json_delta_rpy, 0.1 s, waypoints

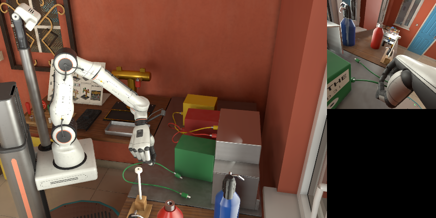R 453 -196 79, 24 -19 -95, -47 -88 6, 0, tips 25 55 155, 27 73 158, 9 64 89, -14 61 79, -31 59 72. Base. Camera 179 -1450 1072, 23 85 -48, 96 -27 -2

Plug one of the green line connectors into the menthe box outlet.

{"arm": {"position": {"x": -10.0, "y": 15.3, "z": -20.5}, "rotation": {"roll": 1.4, "pitch": 1.5, "yaw": -3.0}, "thumb": {"thumb_x": 5.1, "thumb_y": 31.5, "thumb_z": -21.0}, "index": {"index_x": 6.8, "index_y": -30.6, "index_z": -24.9}, "middle": {"middle_x": 0.0, "middle_y": -0.5, "middle_z": 0.3}, "ring": {"ring_x": -0.1, "ring_y": -0.2, "ring_z": 0.2}, "little": {"little_x": 0.6, "little_y": 0.0, "little_z": -0.1}}, "base": {"forward": -0.1, "left": 0.1, "turn_left": 0.0}}
